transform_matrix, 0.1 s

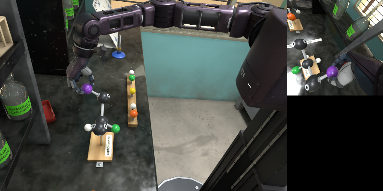R 591 -56 245, -36 -11 -93, 77 53 -36, 27, tips 12 20 104, 20 59 105, 5 60 105, -9 36 47, -18 35 42. Base. Camera 439 491 727, -6 -75 -66, -99 -4 13
matrix: -0.533 0.765 -0.361 0.591 0.839 0.533 -0.109 -0.056 0.109 -0.361 -0.926 0.245; gripper: 0.027; thumb: 0.012 0.020 0.104; index: 0.020 0.059 0.105; middle: 0.005 0.060 0.105; ring: -0.009 0.036 0.047; little: -0.018 0.035 0.042
base: 0.000 0.000 0.000

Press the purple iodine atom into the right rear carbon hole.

matrix: -0.534 0.762 -0.366 0.587 0.839 0.533 -0.112 -0.057 0.110 -0.367 -0.924 0.242; gripper: 0.012; thumb: 0.016 0.045 0.096; index: 0.018 0.045 0.101; middle: 0.005 0.047 0.100; ring: -0.009 0.036 0.046; little: -0.018 0.034 0.043
